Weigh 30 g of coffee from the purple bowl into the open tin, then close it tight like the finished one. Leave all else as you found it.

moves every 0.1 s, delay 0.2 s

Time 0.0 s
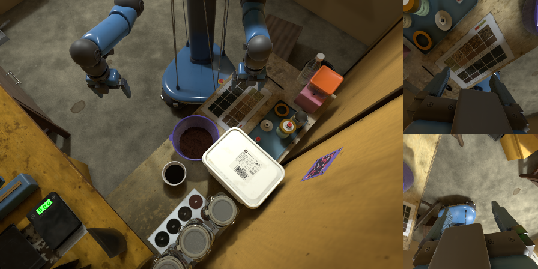C572 R422690351500600500400500503094e437656425 L547702365500600500400500503094e552666442

hold
R497496496498497500500
R493491489495492501500
R488485482492487502500
R485481477489484502500
R485480475488483501500
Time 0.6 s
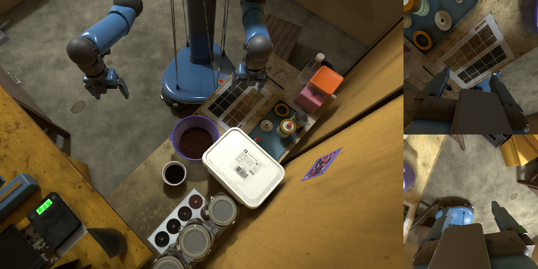C572 R419686346499600493400498491094e436655424 L547702365500600500400500503094e552666442

R485480475488483500500
R485480475489483500500
R486480476489483499500
R488481478489485498500
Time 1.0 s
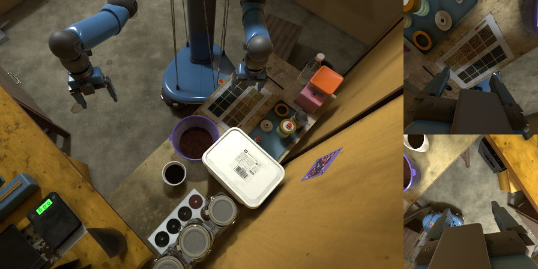C572 R412677335503597476406494466094e431652420 L547702365500600500400500503094e552666442

R490485483491488499500
R494491489495492499500
R498496496
hold
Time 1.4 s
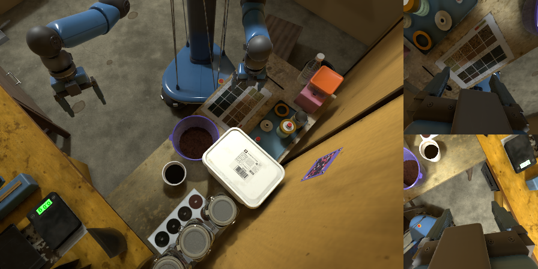C572 R408671327510593465414491450094e427648417 L547702365500600500400500503094e552666442

hold
hold
hold
R510500508498499500500 L508503508500495500460
R521501516497498500500 L516506516500489500460
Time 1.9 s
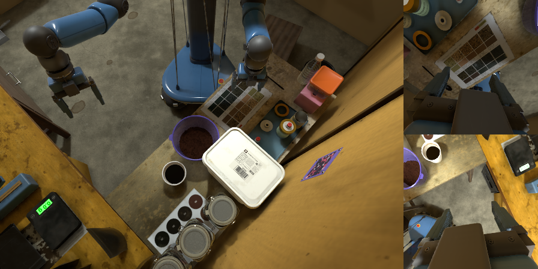C572 R408671327511593465414491450094e426648417 L547702365500600500400500503094e552666442

R531502524496497499500 L523508521500485500460
R536502529495497499500 L526510524500482500460
R539503531494497499500 L527511526500481500467
R539503530494497499500 L527511526500482500500
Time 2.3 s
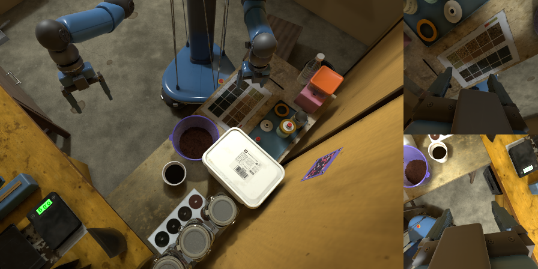C572 R418672335513591461415489448094e433657428 L554705372500600500401500485070e555669451

R539503530495496498500 L527511526500482500500
R539504530495496498500 L527512525500481500500
R539504530495496498500 L527511525500481499500
R539503530495496498500 L527511526500482499500
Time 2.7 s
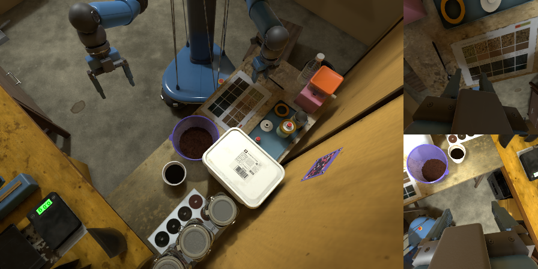C572 R435673349516587453418486445094e441666444 L566710384499600500409499458044e556671462

R538503530495497498500 L527511526500482500500
R536503529495497499500 L525512524500483500500
R530502523496497499500 L520514518500487499500
R522501516497498499500 L513515512500491499500
